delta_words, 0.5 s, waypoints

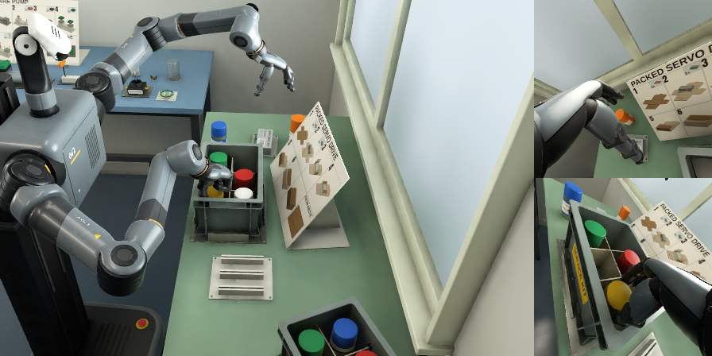R -112 914 1100, 0 100 1, 73 0 69, 33, tips 16 13 124, 27 79 125, 6 45 63, -14 43 56. L 56 720 1401, 0 100 1, -90 0 -43, 96, tips 17 13 122, 29 -106 123, 6 -107 125, -18 -107 121. Base. Camera 1894, 3 61 79, 100 -4 0

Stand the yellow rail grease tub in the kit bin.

R left 1 up 1 open 9t500494500i500506500m500500500r500500500 L right 0 B500500500
